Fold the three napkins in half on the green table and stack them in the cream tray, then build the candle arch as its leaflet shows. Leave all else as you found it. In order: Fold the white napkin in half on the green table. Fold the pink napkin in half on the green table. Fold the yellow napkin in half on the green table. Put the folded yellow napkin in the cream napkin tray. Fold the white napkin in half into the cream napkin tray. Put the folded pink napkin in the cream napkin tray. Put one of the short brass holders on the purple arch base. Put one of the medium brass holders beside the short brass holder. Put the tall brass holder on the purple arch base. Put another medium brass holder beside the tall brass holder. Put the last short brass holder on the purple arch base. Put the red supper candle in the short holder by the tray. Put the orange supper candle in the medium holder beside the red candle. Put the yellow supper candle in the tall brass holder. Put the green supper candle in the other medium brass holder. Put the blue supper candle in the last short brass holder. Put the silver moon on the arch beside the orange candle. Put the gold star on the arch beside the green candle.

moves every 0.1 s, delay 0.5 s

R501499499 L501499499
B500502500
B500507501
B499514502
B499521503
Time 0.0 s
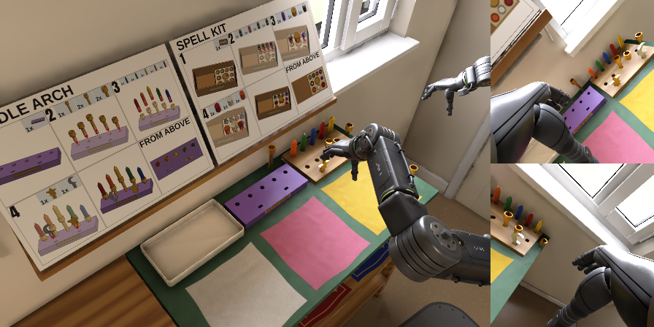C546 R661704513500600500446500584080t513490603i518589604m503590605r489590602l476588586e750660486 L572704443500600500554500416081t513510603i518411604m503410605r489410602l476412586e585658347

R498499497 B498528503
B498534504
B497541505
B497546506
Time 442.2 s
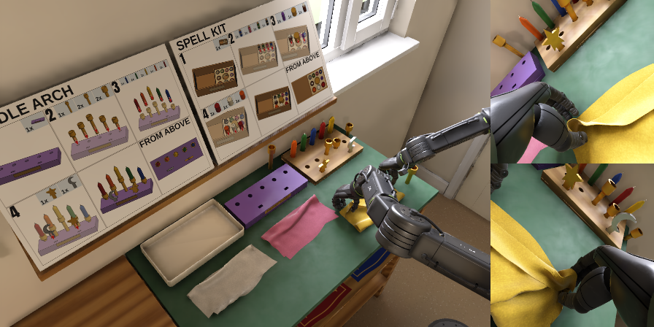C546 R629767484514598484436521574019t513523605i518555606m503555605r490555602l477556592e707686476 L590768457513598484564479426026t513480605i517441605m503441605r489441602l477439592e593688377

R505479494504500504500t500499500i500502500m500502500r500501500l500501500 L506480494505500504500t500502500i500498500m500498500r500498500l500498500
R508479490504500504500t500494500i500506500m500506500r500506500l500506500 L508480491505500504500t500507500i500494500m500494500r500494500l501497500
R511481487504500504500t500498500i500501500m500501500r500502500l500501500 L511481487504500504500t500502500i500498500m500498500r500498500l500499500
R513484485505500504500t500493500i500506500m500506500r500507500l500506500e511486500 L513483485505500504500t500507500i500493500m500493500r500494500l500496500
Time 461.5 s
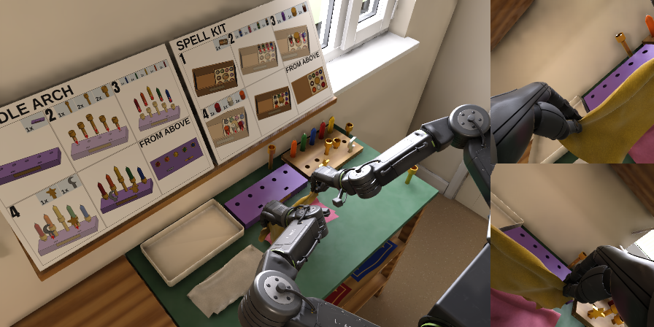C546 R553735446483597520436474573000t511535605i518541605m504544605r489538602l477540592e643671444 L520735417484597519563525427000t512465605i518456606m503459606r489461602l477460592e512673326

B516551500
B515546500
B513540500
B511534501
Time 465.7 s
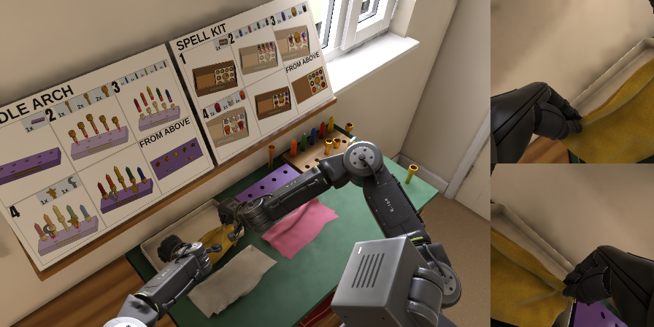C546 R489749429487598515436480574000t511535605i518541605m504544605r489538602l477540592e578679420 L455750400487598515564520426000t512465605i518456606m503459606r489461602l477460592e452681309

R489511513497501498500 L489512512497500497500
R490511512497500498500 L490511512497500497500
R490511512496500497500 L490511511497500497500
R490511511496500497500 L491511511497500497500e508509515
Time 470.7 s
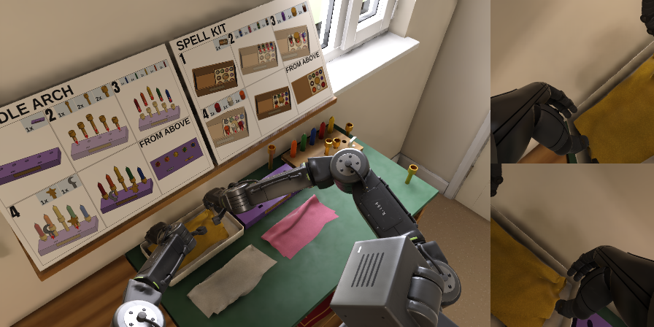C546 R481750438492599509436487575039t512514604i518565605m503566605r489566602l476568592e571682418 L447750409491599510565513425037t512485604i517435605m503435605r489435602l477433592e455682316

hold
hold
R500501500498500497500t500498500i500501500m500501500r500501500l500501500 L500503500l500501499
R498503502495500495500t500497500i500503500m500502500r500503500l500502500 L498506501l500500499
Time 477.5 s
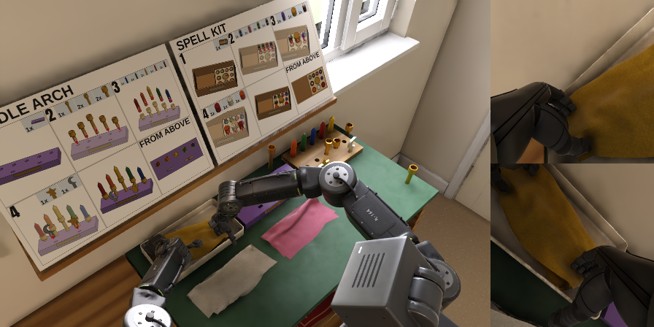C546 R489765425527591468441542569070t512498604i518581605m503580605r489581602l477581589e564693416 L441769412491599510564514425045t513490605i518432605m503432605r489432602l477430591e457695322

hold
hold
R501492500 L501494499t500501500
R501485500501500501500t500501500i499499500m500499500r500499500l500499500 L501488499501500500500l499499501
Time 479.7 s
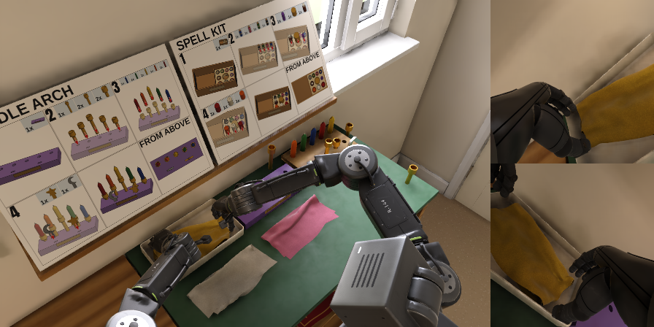C546 R488750429501600498435502576053t513507604i517572605m503574605r489574602l477575592e575681419 L450751404491599511565514425045t513490604i518432605m503432605r489432602l477430591e453683313

R506500496t500501500i500499500m500498500r500498500l500499500 L506499495499500500500
R510500493i500498500l500498500 L510499491
R515499490t500505500i500496500m500499500r500498500 L515499487498500499500
R516499489501500500500t500502500i500498500m500498500r500498500 L516498485498500498500r500499500l500499500
R518499488t500506500i500497500m500498500e510495502 L518498484497500498500
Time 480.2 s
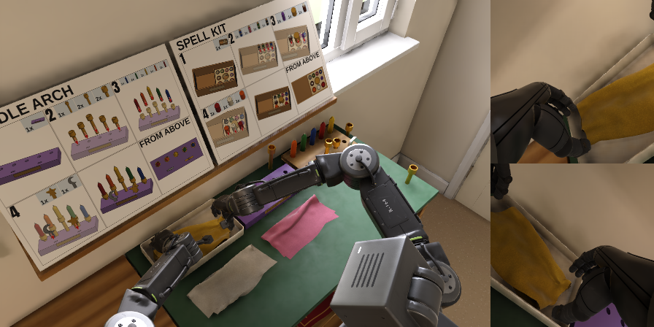C546 R488749430500600500435500576054t513506604i517573605m503574605r489574602l477575592e576681419 L451751404491599511565514425045t513490604i518432605m503432605r489432602l477430591e453682312

R518500488t500501500i500499500m500497500r500498500l500498500 L518499483497500498500
R519501487 L520499482497500498500
R520502487 L520499482497500498500e500494496
R520504487r500499500 L520501482497500498500e500495497
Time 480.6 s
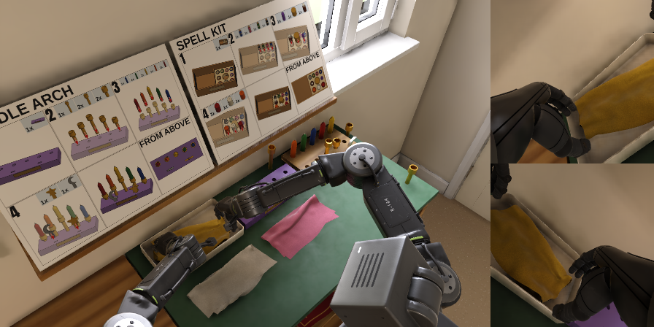C546 R491749427500600500435500576050t513509604i517570605m503572605r490572602l477573592e578681420 L454751401492599510565513425045t513490604i518432605m503432605r489432602l477430591e453682311

R519506488 L520503482497500498500e500496498
R518509488 L519506484497500497500
R516511489 L517509485497500497500
R515512490 L516512487
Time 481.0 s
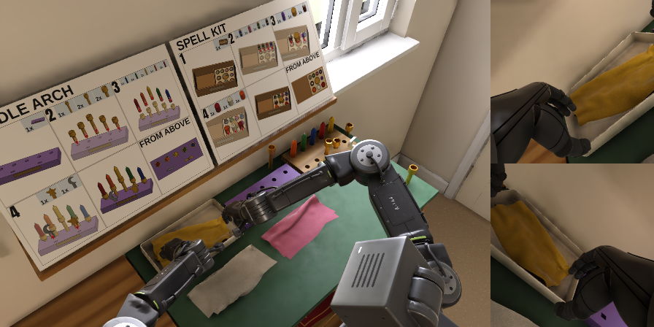C546 R497750424500600501435499576045t513511604i517569605m503569605r490570602l477571592e582679421 L460750396494600507565509424045t513490604i518432605m503432605r489431602l477429591e452680309

R513512491 L515513488497500498500
R512512492 L513513489
R511511492 L512512491498500498500
R508507494 L508508494
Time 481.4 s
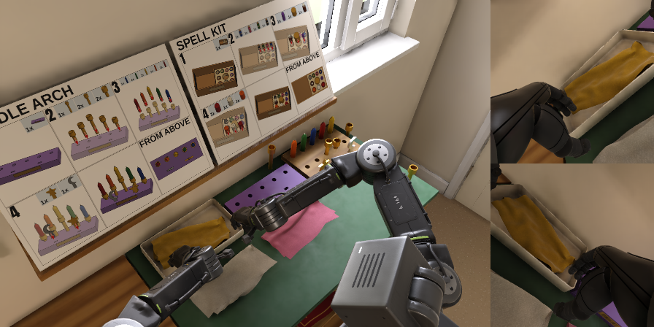C546 R503752420500600501435499576046t513510604i517569605m503569605r490569602l477571592e586680422 L466751390497600504565505424045t513490604i518432605m503432605r489431602l477429591e452679308

L505504496
R502501499
hold
hold
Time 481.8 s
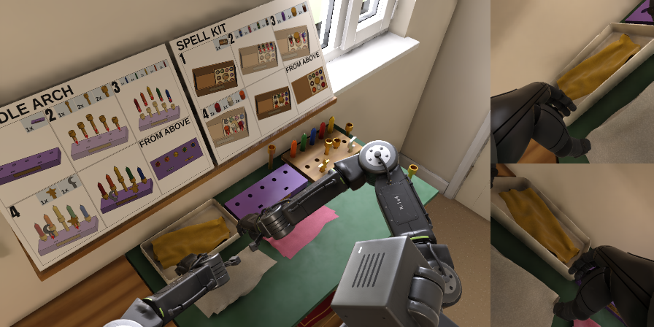C546 R508757417500600500435500576046t513510604i517569605m503569605r490569602l477571592e589682423 L471756386499600501565501424045t513490604i518432605m503432605r489431602l477429591e451681308

hold
hold
hold
hold
R500500499
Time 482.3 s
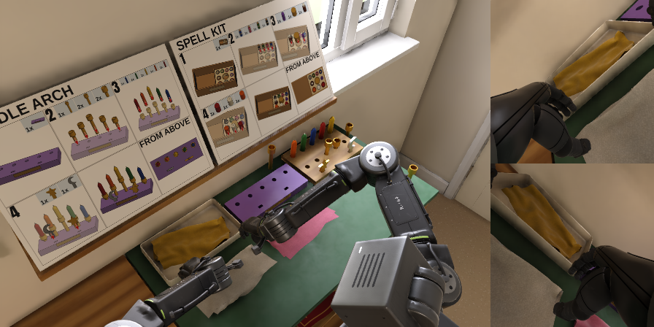C546 R509758416500600500435500576046t513510604i517569605m503569605r490569602l477571592e589683423 L473758385500600500565500424045t513490604i518432605m503432605r489431602l477429591e451682308

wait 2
R496508500499500499500t500503500i500498500m500499500r500498500l500498500 L499509501499500500500t500497500i500501500m500501500r500502500l500502500
R492516501498500498500t501512499i500494500m500497500e485506498 L498517502498500499500t500491500i500504500m500502500e502508508
R492522501497500497500t500504500i500498500m500499500 L498524502497500498500t500496500i500502500m500501500e502511509
R494523501497500497500t500498500m500499500 L498524501496500497500t500502500m500501500
R498521500497500497500 L500521500497500497500t500504500i500499500
R500518499497500498500 L501517499497500497500
R501513500 L501513499
R501510499 L500510499
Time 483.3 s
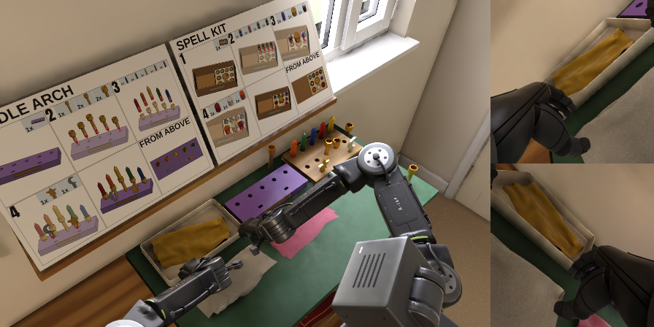C546 R507761416502600499435502576037t513517604i517565605m503567605r490568602l477569592e586685423 L472761386500600499565499424039t513485604i518434605m503433605r489433602l477431591e452684310

hold
hold
L501500499
hold
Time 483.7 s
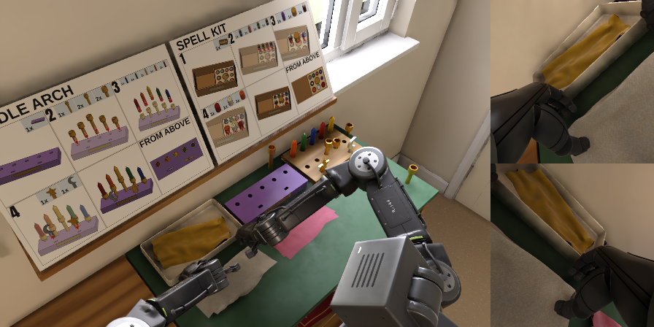C546 R506768417505600496435506576041t513513604i517566605m503567605r490567602l477569592e584687423 L472768386504600495565494424041t513487604i518434605m503433605r489433602l477431591e452687312

hold
hold
R501501499 L500501499
hold
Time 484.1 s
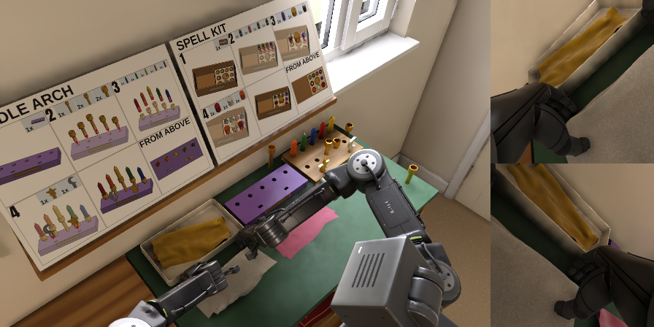C546 R506770417505600495435507576041t513512604i517566605m503567605r490567602l477569592e583689423 L472770386504600494565493424042t513488604i518434605m503433605r489433602l477431591e452689312

R501502499 L500502499
Rt500505500i500495500m500495500r500495500l500496500 Lt500495500i500505500m500505500r500505500l500506500
hold
Rr500495500l500496500 L501501499t500495500i500505500m500505500r500505500l500506500
R501502499t500504500i500495500m500495500r500495500l500496500 Lt500496500i500505500m500505500r500505500l500506500
Rm500495500r500495500l500496500 Lt500497500i500505500m500505500r500505500l500506500
Rt500504500m500495500r500495500l500496500 Lt500497500i500506500m500505500r500505500l500505500
Rt500504500i500495500m500495500r500495500l500496500 Lt500497500m500505500r500505500l500505500
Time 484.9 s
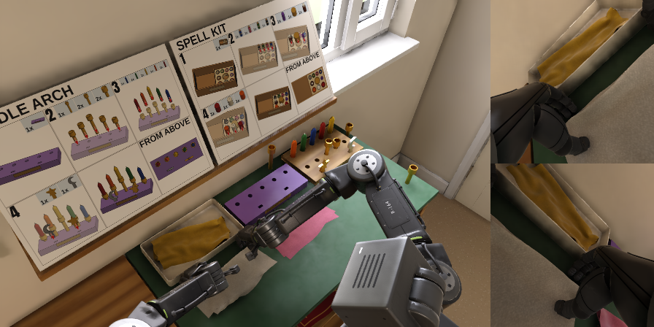C546 R506770417504600495435507576036t513515604i517565605m503564605r490564602l477566592e583689423 L472770386504600495565493424036t513484604i518435605m503437605r489437602l477435591e452689312

Rm500495500r500495500l500495500 Lt500496500i500507499m500505500r500505500l500505500
Rt500504500i500495500m500495500r500495500l500495500 Lt500496500i500508499m500505500r500505500l500505500
R502501499t499504500i500494500m500495500r500495500l500495500 Lt500496500m500505500r500505500l500504500
Rm500495500r500495500l500495500 Lt500496500i500505500m500505500r500505500l500504500
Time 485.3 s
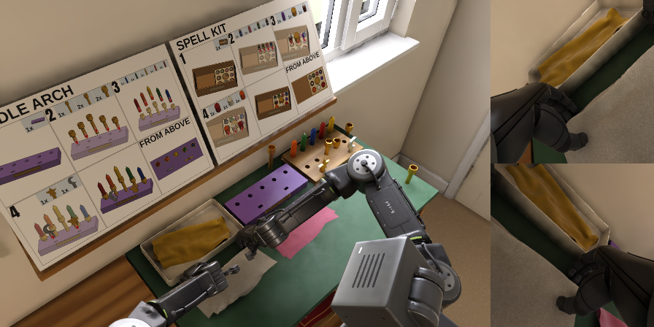C546 R506770417504600495435506576030t513519604i517565605m503559605r490559602l477561592e583689423 L472770386504600495565493424030t513481604i518435606m503442605r489442602l477442591e452689312

Rt500504500i500493499m500495500r500494500l500495500 Lt500496500i500505500m500505500r500505500l500504500
R501502498t500504500i500492499m500495500r500494500l500495500 Lt500496500i500506500m500505500r500505500l500504500
Rt500504500m500495500r500494500l500495500 Lt500496500i500507500m500505500r500505500l500505500
Rt500504500i500495500m500495500r500494500l500495500 Lt500496500i500507499m500505500r501506500l500505500
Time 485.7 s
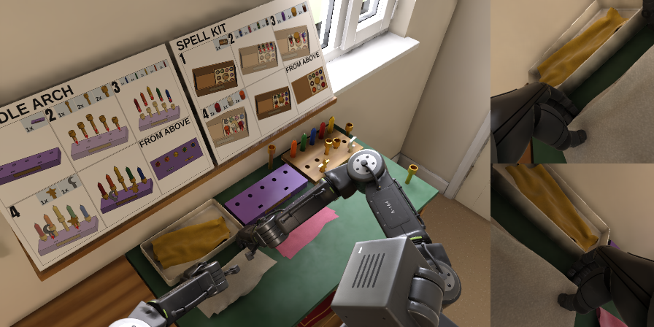C546 R506770417504600495435506576021t513524604i517564606m503552605r490552602l477555592e583689423 L472770386504600495565493424019t513476604i518441605m503449605r489449602l477448592e452689312

Rt500505500i500495500m500495500r500494500l500494500 Lt499496500i500508499m500506500r501506500l500505500
Rt500505500i500494500m500494500l500494500 Lt499496500i500508499m500505500r500505500l500505500
Rt500506499i500493499m500494499l500495500 Lt500495500
Rt500508499i500493499 L501501499t500494500i500506500
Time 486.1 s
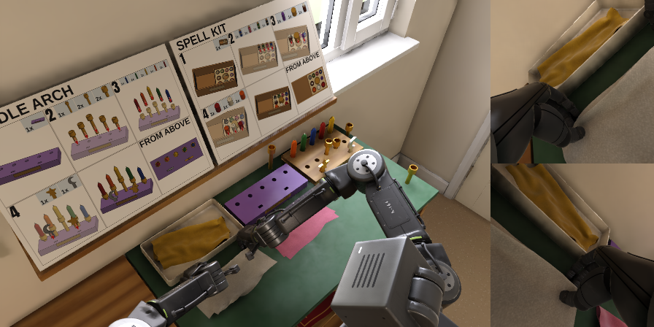C546 R506770417504600495435507576011t513528605i517559605m503546605r490544603l477549592e583689423 L472770386504600495565493424009t513471604i518444606m503455606r489455602l477453592e452689312

Rt500504499i500494500m500498499 Lt500493500i500505500
Li500507499
Ri500495500 Lt500496499i500508498
Ri500494500 Lt500495498
